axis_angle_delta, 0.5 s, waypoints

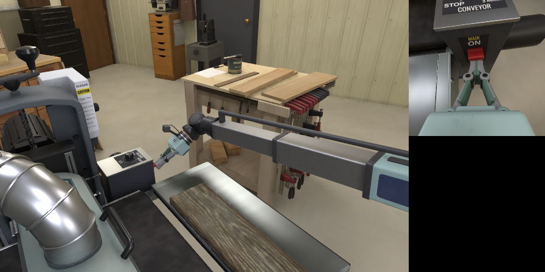R 1009 288 868, 9 82 -56, 99 -11 0, 0. Base. Camera 133 688 1497, 72 -51 -47, -59 -81 -2

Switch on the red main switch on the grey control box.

position: -2.0 -3.9 4.0; rotation: -0.97 0.15 -0.17 3.2
base: 0.0 0.0 0.0
